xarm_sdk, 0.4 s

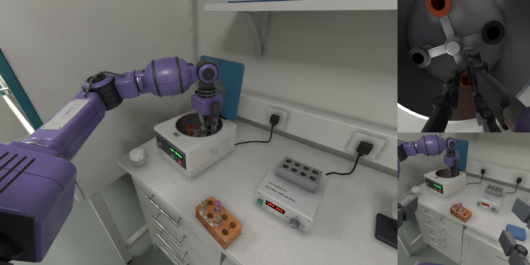R 373 -77 383, 28 92 -27, 93 -33 -16, 128. L 478 597 116, 0 0 -100, 85 53 0, 15. Camera 406 -26 541, 5 83 -56, 100 -8 -2
right.set_servo_cartesian([373.0, -76.6, 382.9, -149.6, -72.0, 41.5])
right.set_gripper_position(850)
left.set_servo_cartesian([478.0, 597.4, 116.5, -179.9, 0.3, 122.2])
left.set_gripper_position(97)

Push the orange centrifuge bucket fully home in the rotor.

right.set_servo_cartesian([373.2, -76.4, 382.7, -149.6, -72.0, 41.5])
left.set_servo_cartesian([478.4, 597.5, 104.3, -179.8, 0.2, 122.3])
